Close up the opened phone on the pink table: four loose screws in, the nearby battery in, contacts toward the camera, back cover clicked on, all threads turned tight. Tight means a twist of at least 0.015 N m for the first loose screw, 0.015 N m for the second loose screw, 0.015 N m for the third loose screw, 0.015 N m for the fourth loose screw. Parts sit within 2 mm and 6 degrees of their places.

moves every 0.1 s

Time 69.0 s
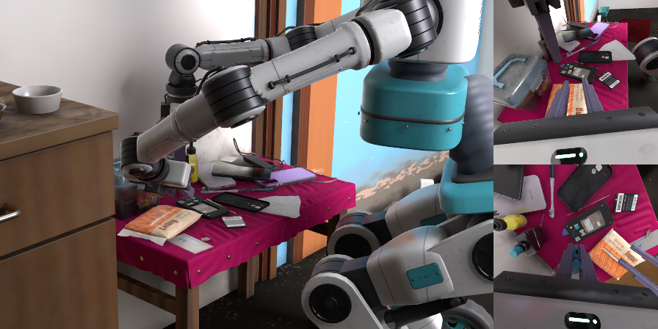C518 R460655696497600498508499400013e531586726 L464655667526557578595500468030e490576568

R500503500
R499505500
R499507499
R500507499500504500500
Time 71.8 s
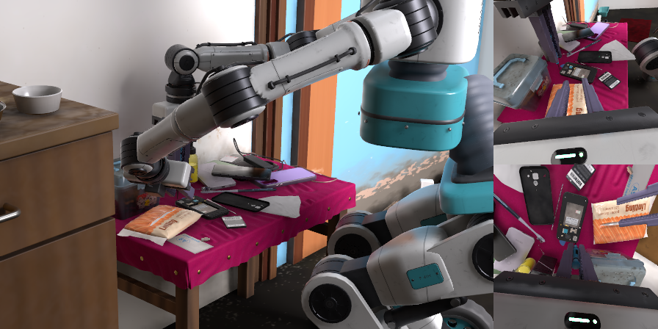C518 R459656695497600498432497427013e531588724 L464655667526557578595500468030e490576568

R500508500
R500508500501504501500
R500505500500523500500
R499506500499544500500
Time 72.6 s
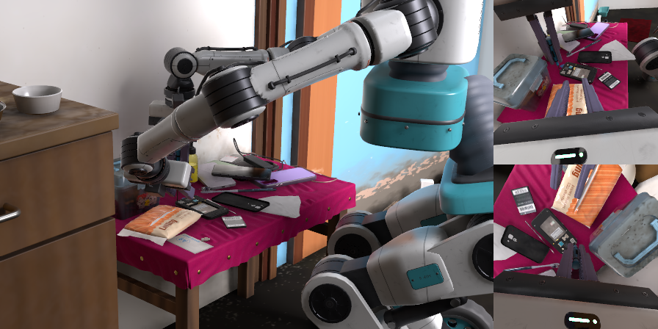C518 R459657695497600499403497522013e532591719 L464655667526557578595500468030e489576568

R500506500498532500500
R500505500499508500500
R501504500500479501500
R501502500501455501500
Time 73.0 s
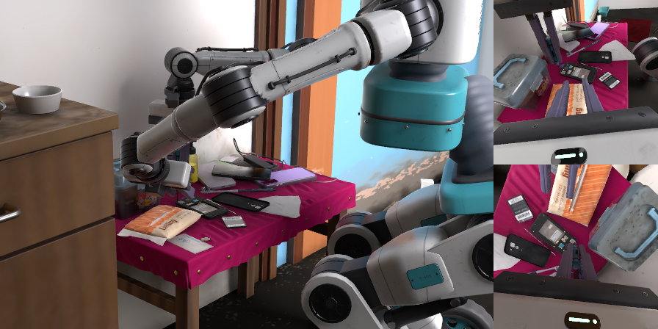C518 R459657695497600499401497517013e532592719 L464655667526557578595500468030e489576568

R501498500501446501500
R501494500501446501500e498492512
R501494501502448501500e497490511
R501498501502452500500
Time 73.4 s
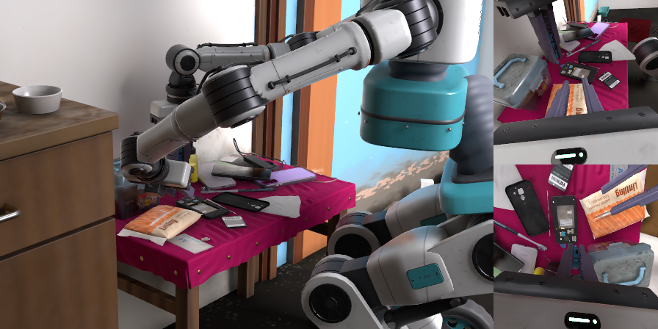C518 R459656695496600499420496440013e532589723 L463655667526557578595500468030e489576568

R501500501501470500500
R501500500500489500500
hold
hold
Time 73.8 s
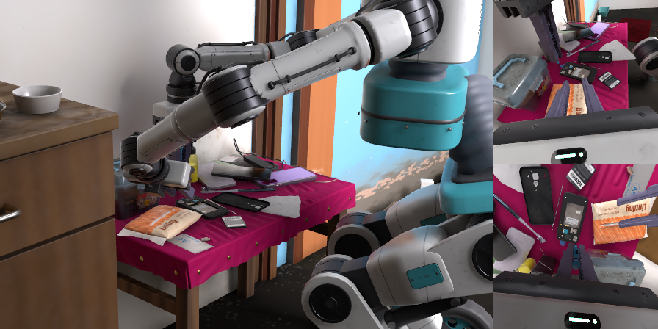C518 R460656695497600499432497427013e532588724 L463655667526557578595500468030e490576568

R501499501500493500500
R503498500501483500500
R507496500501470499500
R509495500501458499500
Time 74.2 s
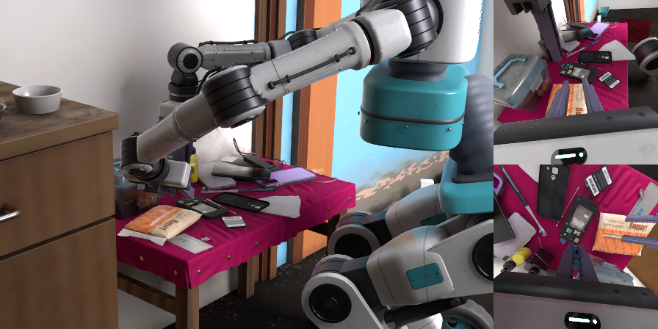C518 R462654695498600499461498408013e532588726 L464655667526557578595500468030e490576568

R511494501501452499500
R512494500502449498500
R514495500501448499500e501493515
R516497500501448499500
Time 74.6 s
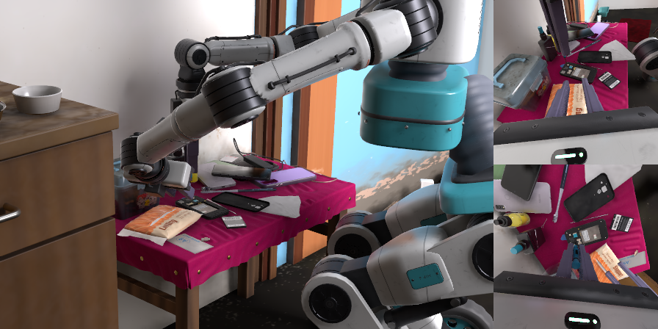C518 R467652695499600500537500407013e533586732 L464655667526557578595500468030e490576568

R519498500500448499500
R522499499500447499500
R524500500500447499500
R524500499500448499500
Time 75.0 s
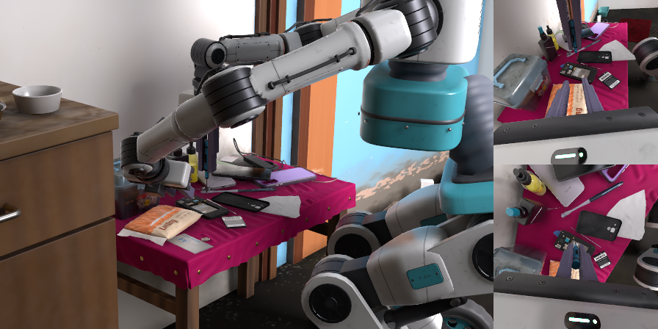C518 R477652695500600500593500462013e536585740 L464655667526557578595500468030e490576568

R524500499500448500500
R526501498500448500500
R528502498500448499500e508493517
R530502498500448499500
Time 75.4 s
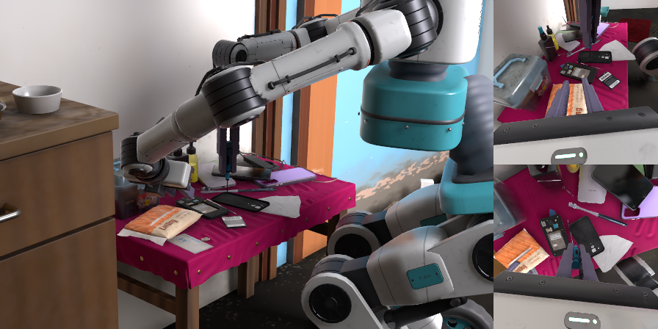C518 R489652694500600500592500540013e541583747 L464655667526557578595500468030e490576568

R530502498500448499500
R530502497500449499500
R528503498500454499500
R524504498500461500500
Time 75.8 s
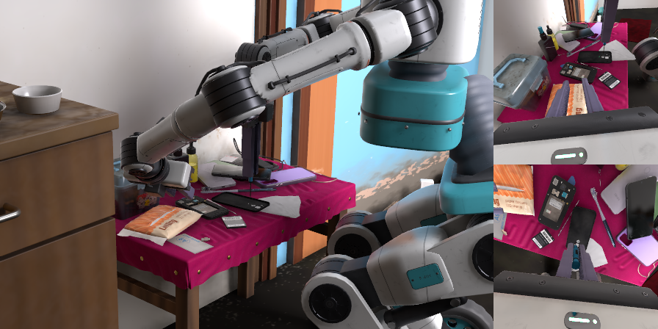C518 R502653693500600500541500591013e545581754 L464655667526557578595500468030e490576568

R517506499500472500500
R511507499500482499500
R508507499500489499500
R506507499500493500500
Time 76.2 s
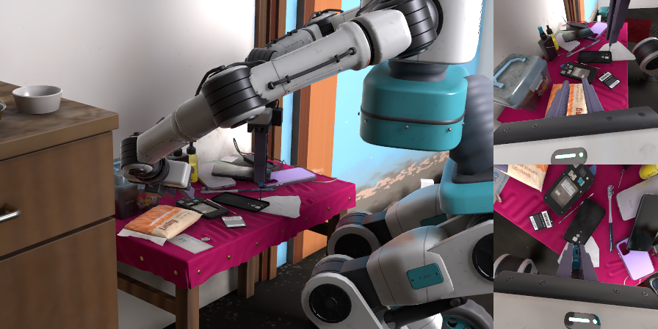C518 R506656693500600501516499599013e546581755 L464655667526557578595500468030e490576568

R504506500500495500500
R503504500500497500500
hold
hold
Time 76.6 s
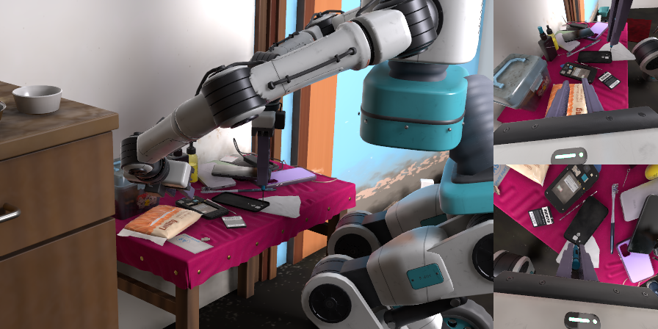C518 R508658693500600501512500599013e547582756 L464655667526557578595500468030e490576568

hold
R499497500
R498493500
R493490501
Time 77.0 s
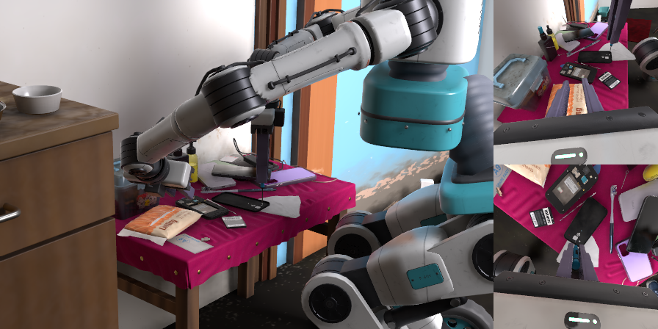C518 R507656693500600500513500599013e547581756 L464655667526557578595500468030e489576568

R486489501
R477491501500502500500
R469495502500503500500
R465497503499503500500
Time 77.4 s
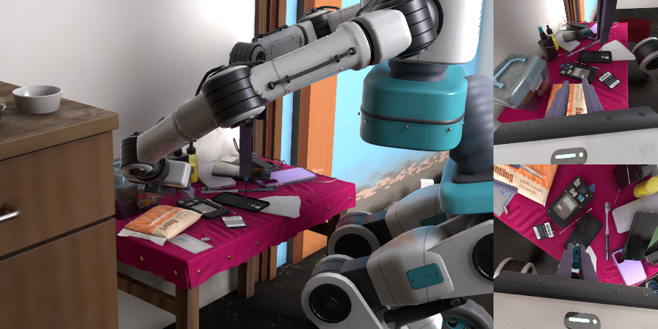C518 R496653694501600500515500599013e543579753 L464655667526557578595500468030e489576568

R463498503499503501500
R464500502500503501500
R466501502500503501500
R473503502
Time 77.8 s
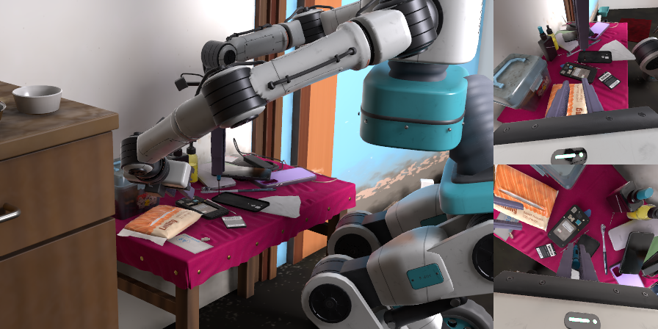C518 R481653695501600499520501598013e536578746 L464655667526557578595500468030e489576568

R480505502
R488505501
R493504501
hold
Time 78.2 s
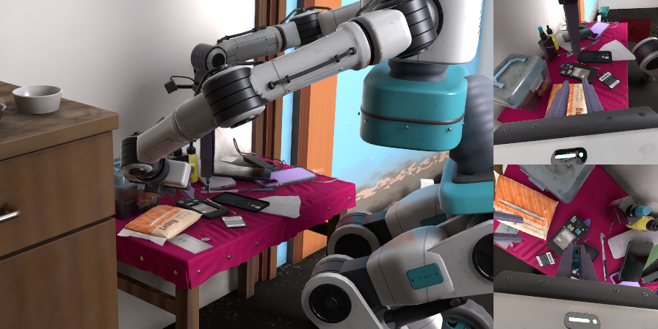C518 R476655695500600499520501598013e534578742 L464655667526557578595500468030e489576568

hold
hold
R500500500
R500501501
R500503502
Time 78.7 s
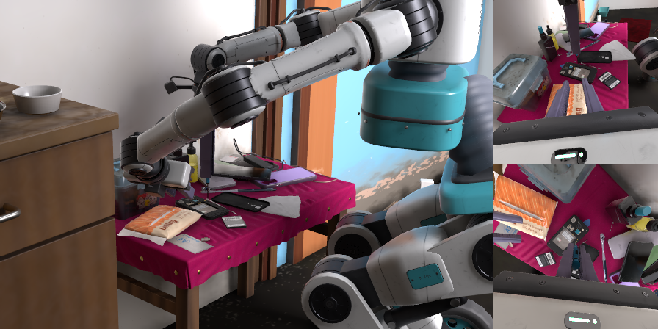C518 R476655695500600499520501598013e534578742 L464655667526557578595500468030e490576568

R500504503
hold
R500501500
hold
hold
